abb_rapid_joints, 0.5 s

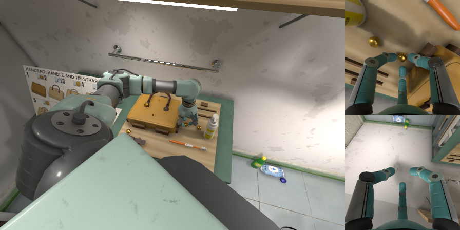R joints 75 65 -43 130 116 -115 6, 478 -299 424, 60 13 -79, -4 99 13, 38, tips 0 -27 147, 23 13 146, -23 13 146. L joints 49 49 -69 98 93 -99 75, 457 297 40, -1 0 -100, -100 2 1, 29, tips 0 23 146, 20 -11 147, -19 -11 147. Torso joints 418. Base. Head 42 53. Camera 80 50 695, 44 40 -80, 67 -74 0
T_ROB_R: MoveAbsJ [75.1,65.0,-43.2,130.2,115.7,-115.4,6.4], vmax, fine, tool0;
T_ROB_R: g_MoveTo 37.5;
T_ROB_R: Set_thumb [0.0,-27.3,146.5];
T_ROB_R: Set_index [22.8,13.1,146.4];
T_ROB_R: Set_middle [-23.2,13.3,146.4];
T_ROB_L: MoveAbsJ [49.1,48.9,-69.2,97.5,93.2,-98.9,74.8], vmax, fine, tool0;
T_ROB_L: g_MoveTo 28.9;
T_ROB_L: Set_thumb [0.0,22.7,146.4];
T_ROB_L: Set_index [19.6,-11.5,146.9];
T_ROB_L: Set_middle [-19.0,-11.2,146.5];
Set_torso [417.9];
Set_base [0.0,0.0,0.0];
Set_head [42.2,53.0];

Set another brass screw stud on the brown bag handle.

T_ROB_R: g_MoveTo 37.8;
T_ROB_R: Set_thumb [0.0,-27.6,146.8];
T_ROB_R: Set_index [23.1,13.2,146.5];
T_ROB_R: Set_middle [-22.5,14.0,146.7];
T_ROB_L: MoveAbsJ [47.4,48.4,-69.0,96.6,90.7,-96.7,73.5], vmax, fine, tool0;
T_ROB_L: g_MoveTo 28.7;
T_ROB_L: Set_thumb [0.0,22.0,146.7];
T_ROB_L: Set_index [19.7,-11.5,146.8];
T_ROB_L: Set_middle [-18.9,-11.3,146.6];
Set_head [42.0,53.0];
